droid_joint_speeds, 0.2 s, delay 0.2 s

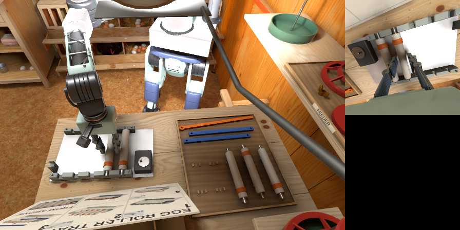R joints 49 92 88 85 -92 88 -164, 595 -68 44, 0 0 -100, 35 -94 0, 36. Torso joints 433. Base. Camera 871 215 662, -60 -15 -78, -29 96 4

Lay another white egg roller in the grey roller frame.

[-0.17, -0.17, 0.14, 0.12, 0.16, 0.15, 0.29, 0.68, -0.033, 0.000, 0.000, 0.00]
